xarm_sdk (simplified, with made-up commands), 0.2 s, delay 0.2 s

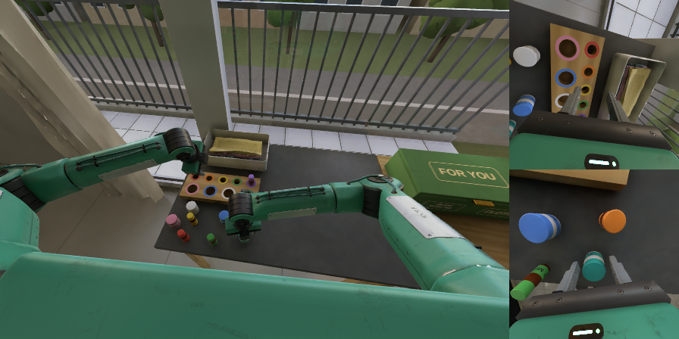R 358 66 35, 0 0 -100, 24 -97 0, 58. L 567 248 153, 37 -3 -93, 93 -4 37, 50. Base. Head 5 52. Camera 130 8 722, 61 5 -79, 9 -100 0
right.set_servo_cartesian([357.7, 65.5, 34.7, -179.9, -0.1, 13.8])
right.set_gripper_position(447)
left.set_servo_cartesian([567.4, 248.3, 152.9, 158.4, 0.8, 87.2])
left.set_gripper_position(387)
base.move(0.0, 0.0, 0.0)
head.move(5.0, 52.0)

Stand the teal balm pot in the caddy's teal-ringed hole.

right.set_servo_cartesian([357.4, 65.6, 35.0, -179.9, 0.0, 13.3])
right.set_gripper_position(386)
base.move(-0.2, 0.0, 0.0)
